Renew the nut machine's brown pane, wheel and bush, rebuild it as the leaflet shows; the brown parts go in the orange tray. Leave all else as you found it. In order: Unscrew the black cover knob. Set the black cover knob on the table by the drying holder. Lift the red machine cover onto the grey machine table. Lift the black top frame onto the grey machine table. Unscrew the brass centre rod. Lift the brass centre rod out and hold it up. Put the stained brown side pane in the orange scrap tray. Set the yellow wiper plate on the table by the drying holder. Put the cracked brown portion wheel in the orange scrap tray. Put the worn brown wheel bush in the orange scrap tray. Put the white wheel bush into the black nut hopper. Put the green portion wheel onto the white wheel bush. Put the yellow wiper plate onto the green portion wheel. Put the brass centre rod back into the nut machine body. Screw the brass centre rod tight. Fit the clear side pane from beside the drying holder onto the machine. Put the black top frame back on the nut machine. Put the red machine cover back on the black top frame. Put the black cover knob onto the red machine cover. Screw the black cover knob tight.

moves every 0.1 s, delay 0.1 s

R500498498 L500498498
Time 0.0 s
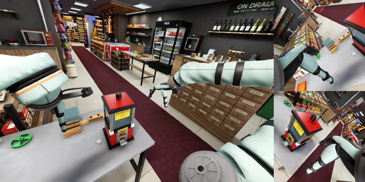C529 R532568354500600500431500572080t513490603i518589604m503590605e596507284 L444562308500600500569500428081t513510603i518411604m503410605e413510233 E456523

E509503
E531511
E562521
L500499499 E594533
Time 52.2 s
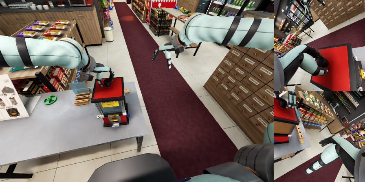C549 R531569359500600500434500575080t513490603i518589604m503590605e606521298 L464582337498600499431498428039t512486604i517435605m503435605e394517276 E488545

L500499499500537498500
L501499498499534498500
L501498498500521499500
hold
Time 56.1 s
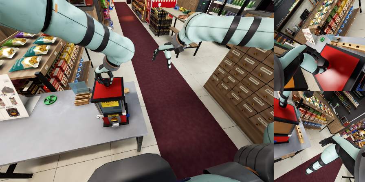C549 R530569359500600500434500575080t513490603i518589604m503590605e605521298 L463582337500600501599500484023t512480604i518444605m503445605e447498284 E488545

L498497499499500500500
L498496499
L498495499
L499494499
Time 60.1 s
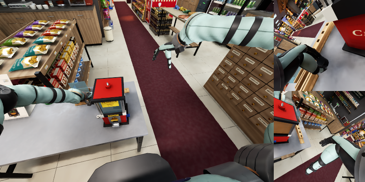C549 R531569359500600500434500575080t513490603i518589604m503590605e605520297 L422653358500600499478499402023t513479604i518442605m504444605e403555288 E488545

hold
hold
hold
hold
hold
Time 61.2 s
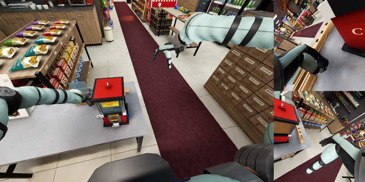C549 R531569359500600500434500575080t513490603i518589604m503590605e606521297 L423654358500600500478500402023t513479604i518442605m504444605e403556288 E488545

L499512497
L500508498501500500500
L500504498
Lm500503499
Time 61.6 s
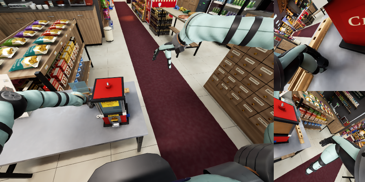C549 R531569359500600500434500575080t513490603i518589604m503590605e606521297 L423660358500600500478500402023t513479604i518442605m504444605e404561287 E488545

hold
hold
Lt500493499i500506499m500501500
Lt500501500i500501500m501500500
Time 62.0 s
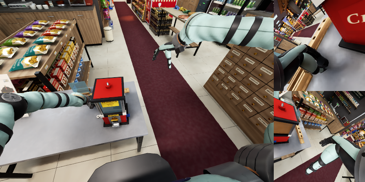C549 R531569359500600500434500575080t513490603i518589604m503590605e606521297 L423660358500600500478500402023t513479604i518442605m503444605e404562287 E488545

Li500499500m500499500
Lt500501500i500498500m500498500
Lt500501500i500498500m500498500
Lt500502500i500497500m500497500
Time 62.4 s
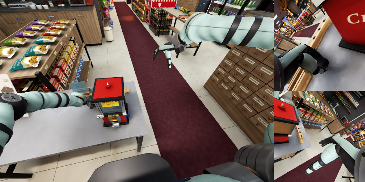C549 R531569359500600500434500575080t513490603i518589604m503590605e606521297 L423660358500600500478500402027t513481604i518440605m503442605e404562287 E488545

Lt500507500i500493500m500492500
Li500495500
hold
Li500499500m500498500
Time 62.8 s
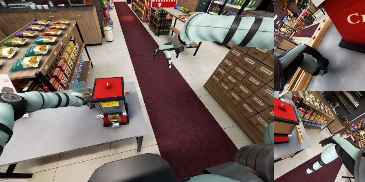C549 R531569359500600500434500575080t513490603i518589604m503590605e606521297 L423660358500600500478500402039t512487604i518434605m503435605e404562287 E488545

Lm500499500
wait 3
L500492498
L499483498
L500470498
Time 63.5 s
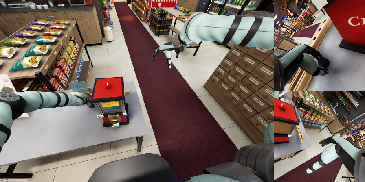C549 R531569359500600500434500575080t513490603i518589604m503590605e606521297 L422658358500600500478500402042t512488604i518434605m503434605e403561287 E488545

L500455495
L502446490499501499500
L503442484499503499500
L504440479499503500500
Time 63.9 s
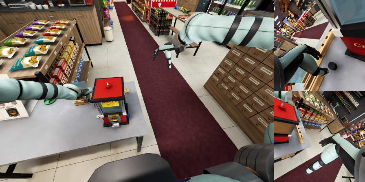C549 R531569359500600500434500575080t513490603i518589604m503590605e606521297 L423638356500600501477501403042t512488604i518434605m503434605e398545285 E488545

L505440476499503500500e500439486
L505440476499503500500e506438484
L505440477499503500500e508443481
L507441477499503500500e511446478
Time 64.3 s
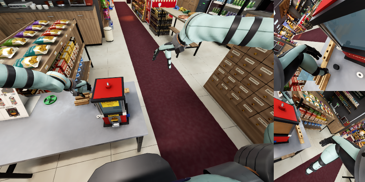C549 R531569359500600500434500575080t513490603i518589604m503590605e606521297 L425612347500600501473501404042t512488604i518434605m503434605e394520278 E488545

L511442478499503500500e508453474
L521445481499504499500e498471474
L533451484498504499500e493487480
L543458489498504500500e496498493
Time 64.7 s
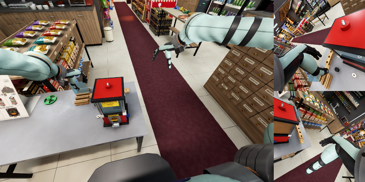C549 R531569359500600500434500575080t513490603i518589604m503590605e605521298 L432587339501600501468501405042t512488604i518434605m503434605e394502265 E488545

L552466495499504500500e509496507
L556474499500503500500
L554479500500503500500
L543490499
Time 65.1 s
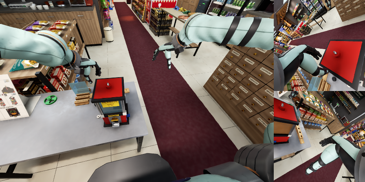C549 R531570359500600500434500575080t513490603i518589604m503590605e606521298 L454574337500600500463500407042t512488604i518434605m503434605e399498266 E488545

L525505499
L510511499500501499500
hold
hold
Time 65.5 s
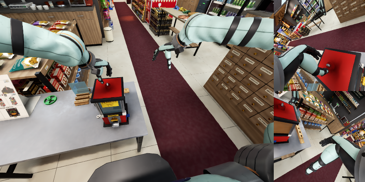C549 R531570359500600500434500575080t513490603i518589604m503590605e605521298 L464576337500600499462499408042t512488604i518434605m503434605e406496272 E488545

L499499498
hold
hold
hold
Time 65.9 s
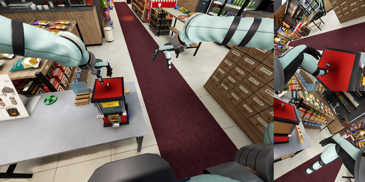C549 R531569359500600500434500575080t513490603i518589604m503590605e605521298 L464576337501600500462500408042t512488604i518434605m503434605e407497272 E488545

hold
hold
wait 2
L499498499
L498498499
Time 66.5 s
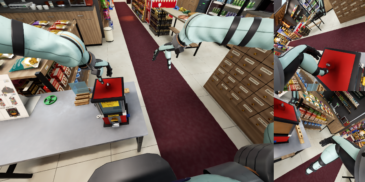C549 R531569359500600500434500575080t513490603i518589604m503590605e605521298 L464576337501600500462500408042t512488604i518434605m503434605e407497272 E488545

hold
hold
hold
L501507498t500501500i500499500m500499500
L501516498501500501500
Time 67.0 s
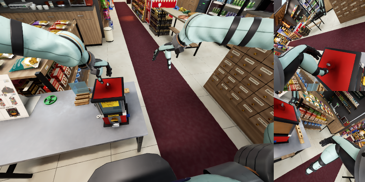C549 R531569359500600500434500575080t513490603i518589604m503590605e605521298 L464576337501600500462500408042t512488604i518434605m503434605e406497272 E488545

L501521498
L501522498
L499518498e502510509
L499511499
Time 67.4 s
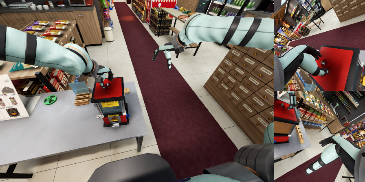C549 R531569359500600500434500575080t513490603i518589604m503590605e605521298 L464585337500600500462500408043t512489604i518433605m503433605e407501276 E488545

L500505498
hold
hold
L499498499
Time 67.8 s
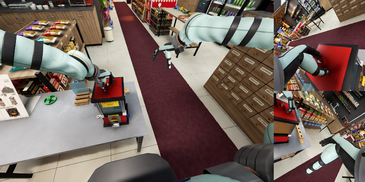C549 R531569359500600500434500575080t513490603i518589604m503590605e605521298 L464588337500600500461500408043t512489604i518433605m503433605e408502277 E488545

Lt500497500i500503500m500502500
Lt500495500i500505500m500505500
Lt500495500i500505500
Lt500496500i500505500m500505500
Lt500496500i500505500m500505500
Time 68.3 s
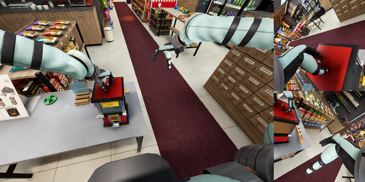C549 R531569359500600500434500575080t513490603i518589604m503590605e605521298 L464588337500600500462500408035t513485604i518437605m503437605e408502277 E488545

Lt500496500i500505500m500505500
Lt500496500i500505500m500505500
Lt500496500i500505500m500505500
Lt500496500i500501500m500505500
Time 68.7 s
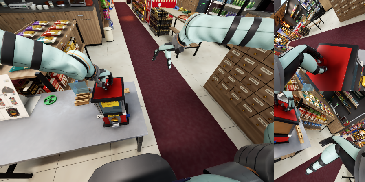C549 R531569359500600500434500575080t513490603i518589604m503590605e605521298 L464588337500600500462500408025t513481604i518442606m503443605e408502277 E488545

Lt500501500m500505500
Lt500493498i499506498m500501499
Lt501486496i499511497m500503498
Lt501488497i500508498m500502498
L499494499t501487497i500509498m500504499
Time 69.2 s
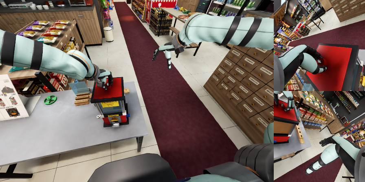C549 R531569359500600500434500575080t513490603i518589604m503590605e605521298 L464588337500600500462500408021t513479604i518445605m503445605e408502277 E488545

L498488499t501487497
L499481499500500499500t501485496i499510497m500505498
L499476499t501484495i499512496
L498470499t502482494i499513495m501506497
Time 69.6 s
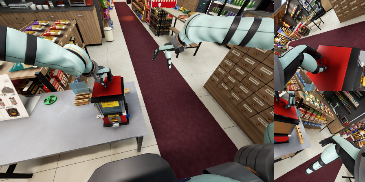C549 R531569359500600500434500575080t513490603i518589604m503590605e605521297 L464583337500600500462500408020t513478604i518445605m503445605e408500275 E488545

L495467499t502481494
L484474503
L470484507500499500500i499512496
L454496511
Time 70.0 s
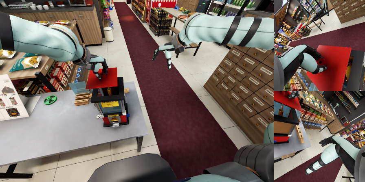C549 R531569359500600500434500575080t513490603i518589604m503590605e605521298 L459571339500600500462500408020t513478604i518446605m504445605e404496269 E488545

L444504514500499500500
L440511512e471524491
L440516507
L443522500500499501500
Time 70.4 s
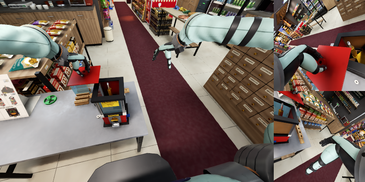C549 R531569359500600500434500575080t513490603i518589604m503590605e606520297 L435575345501600500463500407020t513478604i518446605m504445605e392504264 E488545

L447528493
L452533487501499500500
L454537482e480523484
L456538480500499501500
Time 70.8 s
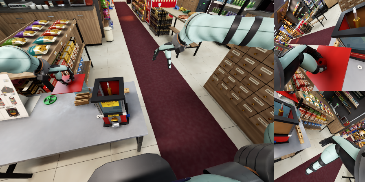C549 R531569359500600500434500575080t513490603i518589604m503590605e606521297 L412589341501600500464501407020t513478604i518446605m504445605e380515257 E488545

L457539480
L458539481500499500500
L457539480
L457539480500499500500
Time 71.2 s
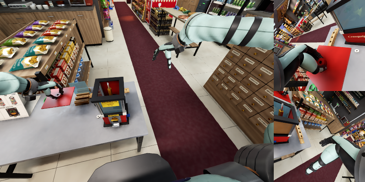C549 R531569359500600500434500575080t513490603i518589604m503590605e606521298 L392607333501600500465500406020t513478604i518446605m504445605e372526250 E488545

L458538480
L458538480500499501500
L457539480
L457539481501499501500
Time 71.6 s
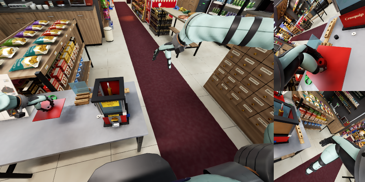C549 R531569359500600500434500575080t513490603i518589604m503590605e606521298 L373625325500600500467500406020t513478604i518446605m504445605e368540243 E488545

L458539481e498544490
L463539483500499500500e502549492
L470539485e506549497
L483533490e508539501
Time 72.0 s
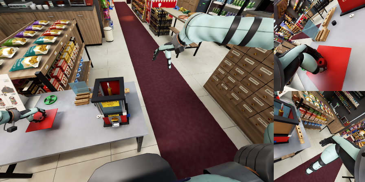C549 R531569359500600500434500575080t513490603i518589604m503590605e606521298 L355644318501600500468500405020t513478604i518446605m504445605e367559239 E488545

L494524496e509529502
L500511499e506515503
hold
hold
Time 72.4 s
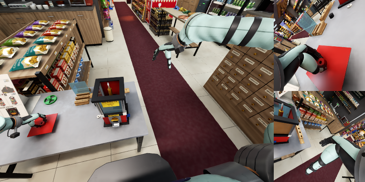C549 R531569359500600500434500575080t513490603i518589604m503590605e606521298 L352654316501600500468500405020t513478604i518446605m504445605e370572239 E488545

hold
hold
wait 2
L502497500
L503497501
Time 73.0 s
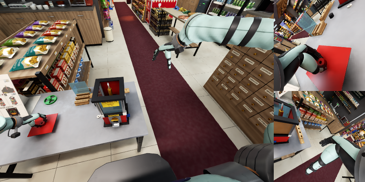C549 R531569359500600500434500575080t513490603i518589604m503590605e606521298 L352653316500600500468500405020t513478604i518446605m504445605e370572239 E488545

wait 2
L501497499
hold
L501499499
L501505498500501501500
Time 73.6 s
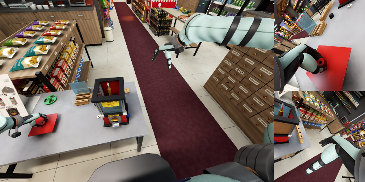C549 R531569359500600500434500575080t513490603i518589604m503590605e606521298 L352653316500600500468500405020t513478604i518446605m504445605e370572239 E488545

L501510498e506516502
L501510498500501500500
L501506498
L501501499
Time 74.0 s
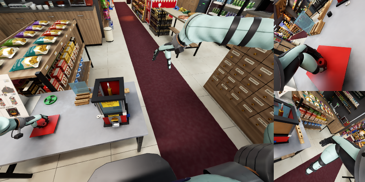C549 R531569359500600500434500575080t513490603i518589604m503590605e606521298 L352658316500600500467500406020t513478604i518446605m504445605e372577240 E488545

hold
hold
L501498499t501484495i499510497m500505498
Lt500493498i500504499m500502499
Lt500501500i500499500m500499500
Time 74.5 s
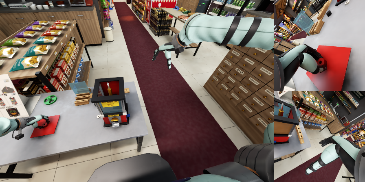C549 R531569359500600500434500575080t513490603i518589604m503590605e606521298 L352659316500600500467500406020t513478604i518446605m504445605e372577240 E488545

Lt500501500i500499500m500499500
Lt500501500i500499500m500498500
Lt500502500i500498500m500498500
Lt500504500i500495500m500496500
Lt500508500i500492500m500492500
Lt500506500
hold
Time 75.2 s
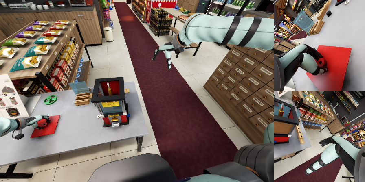C549 R531569359500600500434500575080t513490603i518589604m503590605e606521298 L352659316500600500467500406032t513484604i518439605m503439605e372577240 E488545

Lt500501500i499498500m500498500
hold
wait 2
L501497499
L501490499
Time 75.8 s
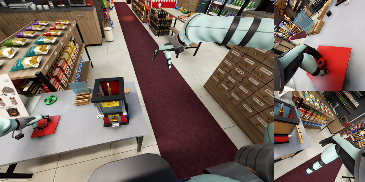C549 R531569359500600500434500575080t513490603i518589604m503590605e606521298 L352659316500600500467500406040t512487604i517435605m503435605e372577240 E488545

L501481499
L504468500
L510456500
L523453500500498500500
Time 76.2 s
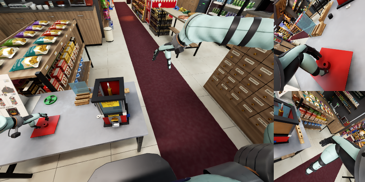C549 R531569359500600500434500575080t513490603i518589604m503590605e606521298 L353651316500600500467500406040t512487604i517435605m503435605e369571237 E488545

L537456501500495500500
L545460502500494499500
L549461502500494499500
L550462502500494499500
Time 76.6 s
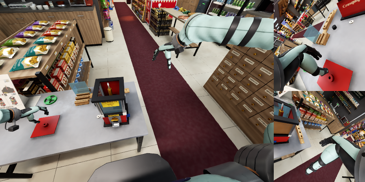C549 R531569359500600500434500575080t513490603i518589604m503590605e606521298 L367632317499600500473500404040t512487604i517435605m503435605e365553232 E488545

L550462501500494499500
L549462501500494499500
L549463502500494499500
L549463502500494500500
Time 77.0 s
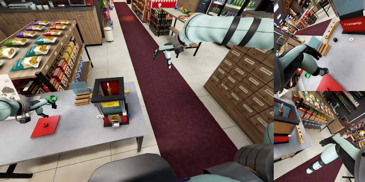C549 R531569359500600500434500575080t513490603i518589604m503590605e606521298 L388616318499600500482500402040t512487604i517435605m503435605e365541231 E488545

L549463502500494500500
L550465502500494499500
Re499501501 L550467502500495499500e506495528
L551468502500495499500
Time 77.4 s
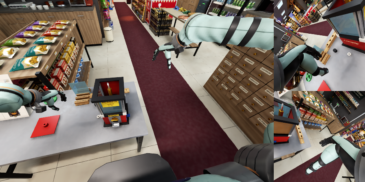C549 R531569359500600500434500575080t513490603i518589604m503590605e605521298 L410601319499600500491500400040t512487604i517435605m503435605e366539237 E488545

L552469502499494500500
L553471501499494500500
L554473501500494500500
L555475502500494500500
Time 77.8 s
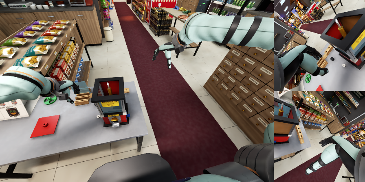C549 R531569359500600500434500575080t513490603i518589604m503590605e605521298 L433587320499600500500500400040t512487604i517435605m503435605e372536254 E488545

L555476502500494500500
L552479501500494499500
L548482501500494499500
L534494500
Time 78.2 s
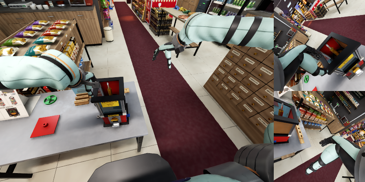C549 R531569359500600500434500575080t513490603i518589604m503590605e605521297 L457577321499600500509500400040t512487604i517435605m503435605e387528274 E488545

L518508499501499500500
L505509499
L499503498
hold
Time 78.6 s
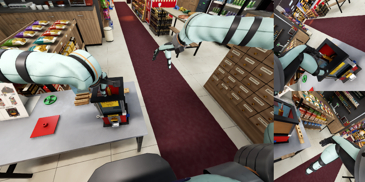C549 R531569359500600500434500575080t513490603i518589604m503590605e605521297 L466578321499600500513500401040t512487604i517435605m503435605e396526282 E488545

hold
hold
hold
hold
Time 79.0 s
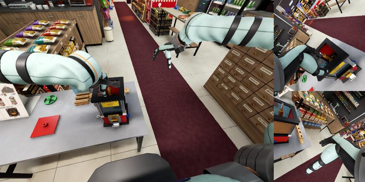C549 R531569359500600500434500575080t513490603i518589604m503590605e605521298 L467579321499600500513500401040t512487604i517435605m503435605e397526282 E488545

hold
L498500498
hold
hold
